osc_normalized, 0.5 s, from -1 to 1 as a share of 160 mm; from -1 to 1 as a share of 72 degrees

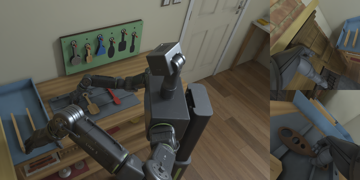R 548 -342 25, 0 0 -100, 86 50 0, 17, tips 12 24 104, 20 54 105, 5 54 105, -8 34 55, -18 33 50. L 505 291 547, 0 0 -100, -100 0 0, 81, tips 13 10 103, 18 -89 104, 3 -90 105, -11 -90 102, -24 -88 86. Base. Camera 281 711 1276, -8 -70 -71, -99 1 10

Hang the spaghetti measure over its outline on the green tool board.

[-0.003, -0.001, 0.040, 0.000, 0.000, 0.000, 0.99, 0.006, 0.060, -0.015, -0.005, -0.026, -0.008, 0.000, -0.020, -0.009, 0.000, 0.000, -0.013, -0.001, 0.000, -0.013, 0.000, 0.000, 0.000, 0.000, 0.000, 0.000, -1.00, 0.000, 0.000, 0.000, 0.000, 0.000, 0.000, 0.000, 0.000, 0.000, 0.000, 0.000, 0.000, 0.000, 0.000, 0.000, 0.000, 0.000, 0.000]
